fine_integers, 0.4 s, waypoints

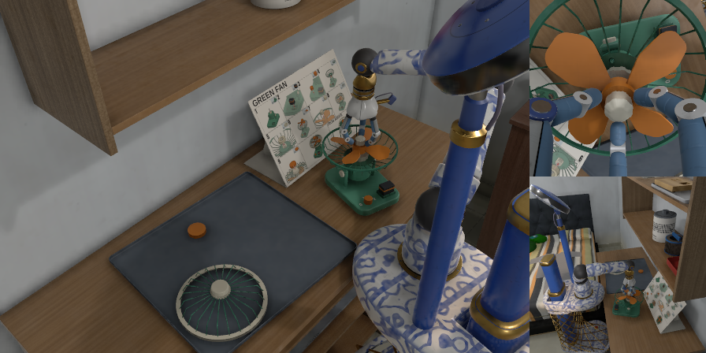R 450 -113 186, -1 0 -100, -64 77 0, 39, tips 0 -27 146, 24 14 147, -24 14 147. Base. Camera -499 849 1190, 64 -41 -65, -58 -82 -4
45039,-11289,18571,10594,-29444,-2,3865,0,-2715,14627,2356,1368,14664,-2375,1404,14651,0,0,0

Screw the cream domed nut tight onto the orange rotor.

44983,-11227,18537,10904,-29332,-4,2758,0,-1965,14627,1656,968,14664,-1675,954,14651,6,9,0
